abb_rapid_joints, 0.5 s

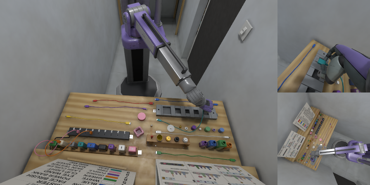R joints -21 81 210 38 -71 -62, 662 367 93, -18 4 -98, 22 98 0, 0, tips 18 34 104, 19 61 105, 7 33 70, -8 28 65, -17 31 57. Torso joints 692. Base. Camera 1033 -67 891, -55 3 -83, 9 100 -2
MoveAbsJ [-21.1,81.4,209.8,38.1,-70.6,-62.2], vmax, fine, tool0;
g_MoveTo 0.0;
Set_thumb [18.3,33.6,104.2];
Set_index [18.6,61.0,104.8];
Set_middle [7.0,32.6,70.0];
Set_ring [-7.6,28.4,65.0];
Set_little [-16.6,30.9,56.8];
Set_torso [692.0];
Set_base [0.0,0.0,0.0];

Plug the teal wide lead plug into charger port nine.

MoveAbsJ [-23.4,86.0,180.5,15.4,-52.5,-31.7], vmax, fine, tool0;
Set_thumb [18.3,42.8,99.1];
Set_index [20.5,50.8,98.7];
Set_middle [6.9,32.8,69.7];
Set_ring [-8.6,29.4,63.0];
Set_little [-16.0,30.9,57.9];
